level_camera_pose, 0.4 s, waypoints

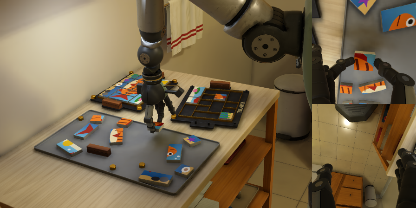R 491 575 1382, 0 100 0, -97 0 25, 126, tips 0 -75 145, 23 74 147, 0 74 147, -23 74 147. L -42 722 1304, 1 100 1, -39 1 -92, 36, tips 0 28 145, 23 -87 141, 0 -25 146, -23 -81 144. Base. Camera 1632, -3 45 89, 100 6 0
R623644596500600500403500525126t500500500i500500500m500500500r500500500 L490680576501600501461501408036t500500500i500500500m500500500r500500500 B500500500

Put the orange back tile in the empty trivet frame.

L499680589502600500415502447021t500492498m500511497r500503501
